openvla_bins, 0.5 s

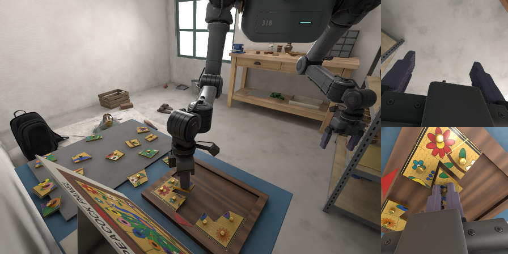R -19 176 578, 0 87 50, -13 -49 86, 11. L 616 80 758, 0 87 49, -99 -7 12, 94. Base. Camera 496, 0 -87 -49

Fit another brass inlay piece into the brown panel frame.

127 134 132 127 129 126 0 128 128 128 128 128 128 255 128 128 128
